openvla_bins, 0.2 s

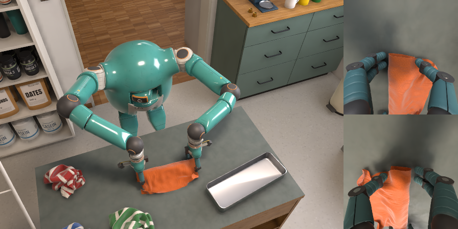R -144 274 1379, 1 65 76, -32 -72 61, 57, tips 0 -38 145, 12 36 146, -12 37 146. L 100 223 1425, 0 66 75, 32 71 -62, 63, tips 0 40 145, 12 -39 146, -12 -39 147. Base. Camera 2101, -1 -66 -76

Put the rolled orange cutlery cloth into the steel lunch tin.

129 129 130 128 128 128 118 128 128 128 128 128 128 128 128 128 127 129 128 129 131 128 128 128 128 128 128 128 128 128 128 128 128 128 128
